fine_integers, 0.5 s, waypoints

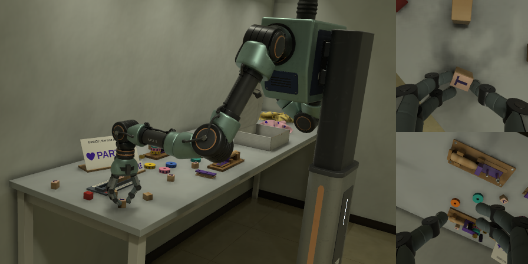R 461 -300 1021, 41 -7 -91, -44 86 -27, 38, tips 0 -28 146, 12 27 147, -12 27 147. L 441 402 789, 0 0 -100, -47 -88 0, 19, tips 0 19 145, 12 -20 147, -12 -15 145. Base. Camera -508 1377 1346, 55 -80 -22, -81 -58 8
46139,-29981,102092,-7069,26443,-2494,3826,0,-2849,14558,1152,2687,14675,-1151,2687,14675,44138,40151,78950,-30461,7564,-60,1891,0,1865,14456,1151,-1975,14650,-1152,-1496,14534,0,0,0

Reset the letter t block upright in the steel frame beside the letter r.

46136,-29971,102103,-7070,26442,-2500,3851,0,-2820,14551,1151,2658,14702,-1151,2659,14702,48686,37174,84636,-29212,10631,-867,118,0,1066,14138,1152,-1075,14350,-1152,-1127,14344,-2,14,-3
